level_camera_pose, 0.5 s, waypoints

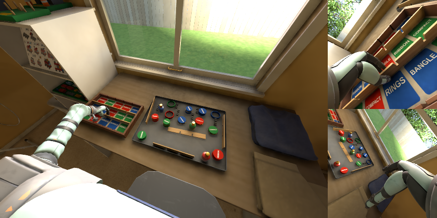R 432 222 60, 0 100 -1, -7 1 100, 81, tips 13 -10 103, 18 89 104, 3 90 105. L -418 628 464, 2 100 4, -33 4 -94, 14, tips 12 -26 105, 17 -53 106, 3 -53 105. Camera 664, -2 77 64, 100 2 0
R608555265500600499493501600081t500500500i500500500m500500500 L396657366502600504467504406014t500500500i500500500m500500500

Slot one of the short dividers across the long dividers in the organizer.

L401642365502600504468504405037t500513500i500487500m500487500
